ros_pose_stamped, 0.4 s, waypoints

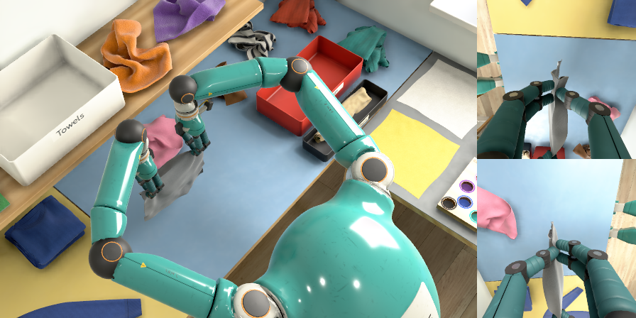R 540 -56 228, -4 1 -100, -100 0 4, 0, tips 0 -5 143, 12 7 145, -12 6 145. L 543 120 228, -3 0 -100, 100 0 -3, 1, tips 0 8 144, 12 -11 146, -12 -10 145. Base. Camera -251 590 1614, 40 -41 -82, -75 -65 -4
right_pose: {position: {x: 0.5405, y: -0.0561, z: 0.2276}, orientation: {x: 0.708, y: -0.706, z: -0.017, w: 0.011}}
right_gripper: {position: 0.0000}
right_thumb: {thumb_x: 0.0000, thumb_y: -0.0052, thumb_z: 0.1435}
right_index: {index_x: 0.0115, index_y: 0.0069, index_z: 0.1450}
right_middle: {middle_x: -0.0115, middle_y: 0.0063, middle_z: 0.1455}
left_pose: {position: {x: 0.5435, y: 0.1204, z: 0.2282}, orientation: {x: -0.708, y: -0.706, z: 0.010, w: 0.008}}
left_gripper: {position: 0.0014}
left_thumb: {thumb_x: 0.0000, thumb_y: 0.0082, thumb_z: 0.1436}
left_index: {index_x: 0.0115, index_y: -0.0106, index_z: 0.1461}
left_middle: {middle_x: -0.0115, middle_y: -0.0101, middle_z: 0.1455}
base: {forward: 0.0000, left: 0.0000, turn_left: 0.000}

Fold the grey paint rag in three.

right_pose: {position: {x: 0.5029, y: -0.0567, z: 0.2175}, orientation: {x: 0.707, y: -0.707, z: -0.017, w: 0.011}}
right_thumb: {thumb_x: 0.0000, thumb_y: 0.0004, thumb_z: 0.1410}
right_index: {index_x: 0.0115, index_y: 0.0025, index_z: 0.1431}
right_middle: {middle_x: -0.0115, middle_y: 0.0005, middle_z: 0.1432}
left_pose: {position: {x: 0.5068, y: 0.1205, z: 0.2182}, orientation: {x: -0.704, y: -0.710, z: 0.009, w: 0.007}}
left_gripper: {position: 0.0000}
left_thumb: {thumb_x: 0.0000, thumb_y: 0.0018, thumb_z: 0.1408}
left_index: {index_x: 0.0115, index_y: -0.0039, index_z: 0.1436}
left_middle: {middle_x: -0.0115, middle_y: -0.0042, middle_z: 0.1432}
base: {forward: -0.0001, left: 0.0001, turn_left: 0.000}
